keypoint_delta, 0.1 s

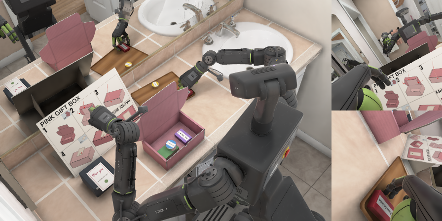R 22 1332 1217, -29 91 29, -70 0 -72, 55, tips 15 12 124, 23 82 125, 6 82 125, -10 41 66, -21 39 59. L -290 1014 791, -27 87 40, 69 47 -55, 50, tips 15 -15 124, 23 -79 125, 6 -79 125, -10 -40 66, -21 -39 60. Base. Camera 1356, -5 77 63, 100 6 0

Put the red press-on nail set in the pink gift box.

R500500500497500496503500503t500502500i500498500m500498500r500500499l500500500 L500500500503502497497498502t500500500i500500500m500500500l500500500 B500500500
